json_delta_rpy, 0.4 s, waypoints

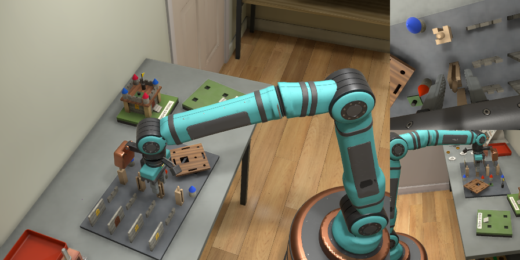R 761 128 69, 0 0 -100, 32 95 0, 35. Camera 491 995 1214, 11 -69 -71, -99 -12 -4

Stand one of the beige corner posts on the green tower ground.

{"arm": {"position": {"x": 0.2, "y": -0.4, "z": -0.7}, "rotation": {"roll": 0.0, "pitch": -0.1, "yaw": 0.0}, "grip": 0.00}}
